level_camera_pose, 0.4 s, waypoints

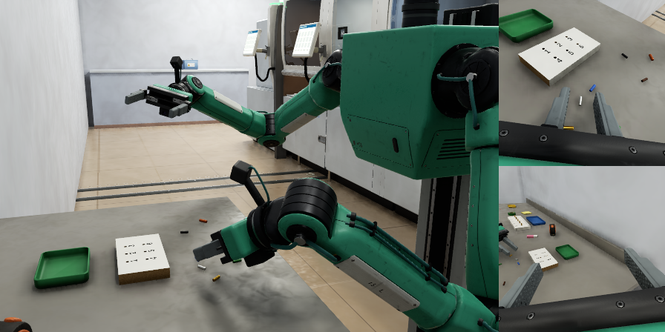R -241 116 1089, -31 11 -94, -93 -24 28, 110. L -64 306 676, -68 50 53, 61 -1 79, 32. Camera 350, 0 24 97, 100 0 0
R440529522469511406407476528110 L484576419432550553561499579032

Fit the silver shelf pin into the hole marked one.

L483578420432550553561499579028
